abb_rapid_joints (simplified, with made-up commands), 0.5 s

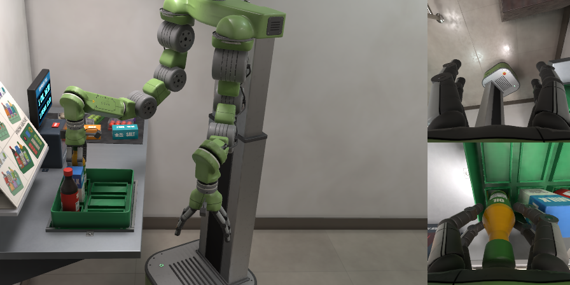R joints -15 8 40 66 119 150 70, 531 -72 116, 0 0 -100, 43 90 0, 51, tips 19 -34 146, 18 33 146, -18 33 146, -18 -33 146. L joints 50 -25 75 62 122 145 -146, 323 488 125, 0 0 -100, 79 -62 0, 126, tips 18 74 147, 18 -74 147, -18 -74 147, -18 74 147. Torso joints 752. Base. Camera 938 1430 968, -50 -75 -44, -85 52 8
T_ROB_R: MoveAbsJ [-15.4,7.9,39.7,65.8,118.7,149.5,69.6], v10, fine, tool0;
T_ROB_R: g_MoveTo 50.7;
T_ROB_R: Set_thumb [18.7,-33.6,146.1];
T_ROB_R: Set_index [18.4,33.0,146.4];
T_ROB_R: Set_middle [-18.4,33.0,145.9];
T_ROB_R: Set_ring [-18.4,-32.7,146.1];
T_ROB_L: MoveAbsJ [50.2,-25.3,74.5,62.4,122.0,145.2,-146.2], v10, fine, tool0;
T_ROB_L: g_MoveTo 126.1;
T_ROB_L: Set_thumb [18.4,74.0,146.6];
T_ROB_L: Set_index [18.4,-74.1,146.5];
T_ROB_L: Set_middle [-18.4,-74.1,146.5];
T_ROB_L: Set_ring [-18.4,74.1,146.5];
Set_torso [751.6];
Set_base [0.0,0.0,0.0];

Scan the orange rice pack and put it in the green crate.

T_ROB_R: MoveAbsJ [-15.5,7.5,42.3,64.6,116.7,151.9,67.6], v30, fine, tool0;
T_ROB_R: g_MoveTo 56.2;
T_ROB_R: Set_thumb [18.7,-36.9,146.0];
T_ROB_R: Set_index [18.4,36.0,146.4];
T_ROB_R: Set_middle [-18.4,36.2,146.9];
T_ROB_R: Set_ring [-18.4,-36.6,146.1];
Set_base [0.1,0.1,0.0];
